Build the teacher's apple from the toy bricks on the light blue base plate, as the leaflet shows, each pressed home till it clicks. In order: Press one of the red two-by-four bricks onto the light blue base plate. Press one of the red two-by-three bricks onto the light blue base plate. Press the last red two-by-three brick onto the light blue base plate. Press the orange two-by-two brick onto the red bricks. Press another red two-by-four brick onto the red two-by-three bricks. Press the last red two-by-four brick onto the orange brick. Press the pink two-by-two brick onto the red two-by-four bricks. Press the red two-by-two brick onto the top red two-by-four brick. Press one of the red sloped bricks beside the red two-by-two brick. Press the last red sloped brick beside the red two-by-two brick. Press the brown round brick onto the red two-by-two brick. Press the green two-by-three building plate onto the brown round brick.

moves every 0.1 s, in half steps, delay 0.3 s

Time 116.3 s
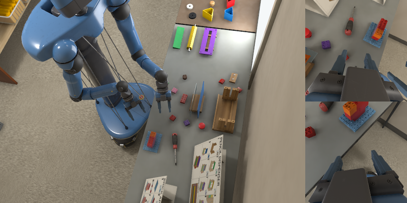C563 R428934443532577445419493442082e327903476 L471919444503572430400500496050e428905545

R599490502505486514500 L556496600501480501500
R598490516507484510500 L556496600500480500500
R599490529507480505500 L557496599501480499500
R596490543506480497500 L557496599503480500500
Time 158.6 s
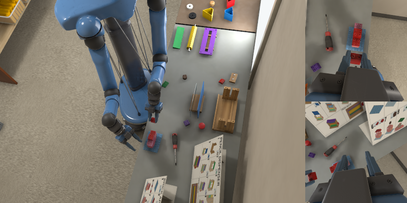C563 R431892379555573459440500420050e389894467 L451908420486586451405502531030e466892523

L499524488
L501512498499500502500
L502506501
hold
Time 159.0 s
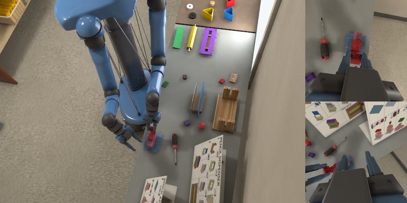C563 R431892379555573459440500420050e389894467 L449914410486588454404500529030e464884513

L500500500
hold
hold
L499508497
L497518492501498498500
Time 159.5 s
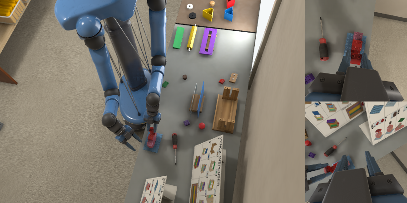C563 R431892379555573459440500420050e389894467 L449915409486587454404500529030e465884514

L497520489
L497516489
L498512495
L499510497
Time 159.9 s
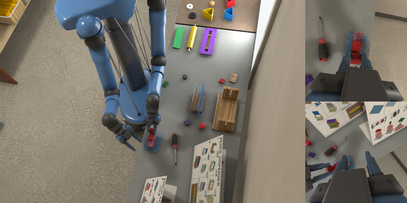C563 R431892379555573459440500420050e389894467 L448918408486588454404500529030e464884513

L500510500
L500510500502500501500
L501516503
L501524503
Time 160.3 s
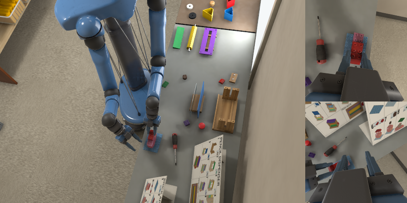C563 R431892379555573459440500420050e389894467 L448921407487588454404500529030e464883512

L501532503
L501538503504500500500
L501540503507500499500
hold
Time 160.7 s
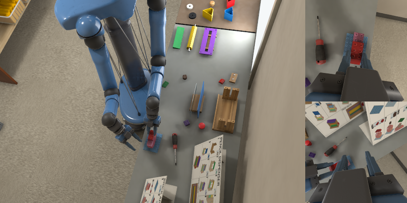C563 R431891379555573459440499420050e389894467 L448921407486587453404500529030e464883512

L501540503
hold
hold
L501544503
